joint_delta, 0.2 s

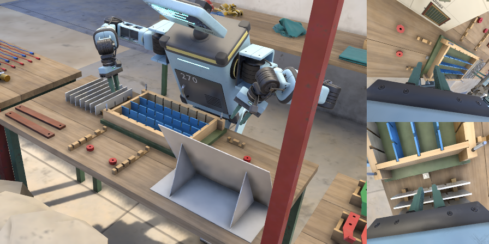R joints 111 95 -81 138 -77 80 -48, 313 -346 87, 0 26 -96, 100 0 0, 21. L joints 116 86 -66 120 122 -93 -129, 369 346 208, 0 -43 -90, 19 -88 43, 30. Torso joints 389. Base. Camera 1577 901 960, -72 -48 -51, -58 81 5

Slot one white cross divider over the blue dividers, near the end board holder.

R500498500500500501502500 L499500499498500500498500 B491480500
